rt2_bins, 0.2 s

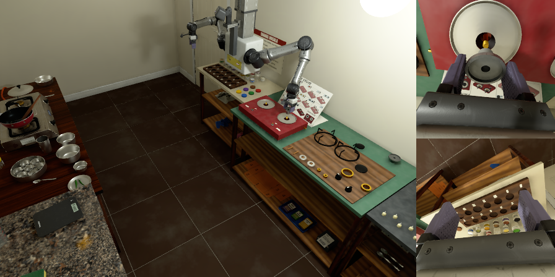R 199 -530 1138, 0 0 -100, -29 -96 0, 94. L -25 587 951, 0 0 -100, 1 -100 0, 57. Base. Camera 1468 1853 2165, -40 -67 -63, -85 52 -1

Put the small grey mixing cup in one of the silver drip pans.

0 128 128 128 128 128 128 0 128 128 112 128 130 128 116 128 128 128
